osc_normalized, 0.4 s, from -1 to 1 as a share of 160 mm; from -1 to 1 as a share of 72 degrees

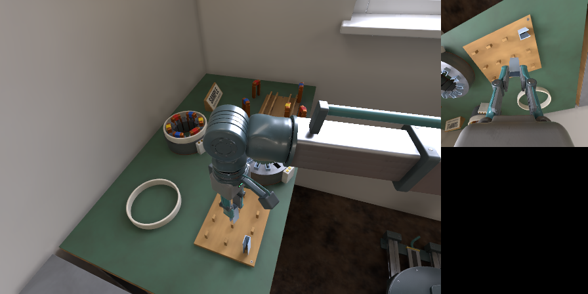R 787 170 134, 0 1 -100, 33 95 1, 20. Base. Camera 664 434 620, 33 -63 -70, -92 -38 -9

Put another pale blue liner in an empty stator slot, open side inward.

[-0.091, -0.356, 0.043, -0.002, 0.004, -0.438, 0.70, 0.000, 0.000, 0.000]
